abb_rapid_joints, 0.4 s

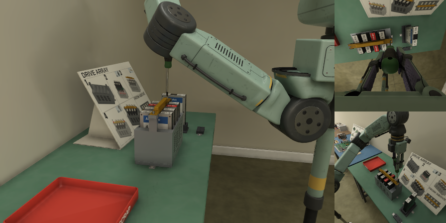R joints -16 119 61 84 60 115 -76, 592 -263 337, 1 -5 -100, -13 -99 5, 31. Torso joints 607. Base. Camera 406 682 385, 19 -95 -27, -98 -20 1
MoveAbsJ [-15.9,119.4,60.8,84.5,59.7,115.2,-76.4], vmax, fine, tool0;
g_MoveTo 30.6;
Set_torso [607.5];
Set_base [0.0,0.0,0.0];

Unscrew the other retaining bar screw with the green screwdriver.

MoveAbsJ [-16.0,119.0,60.4,84.3,60.1,115.5,-19.2], vmax, fine, tool0;
g_MoveTo 1.0;
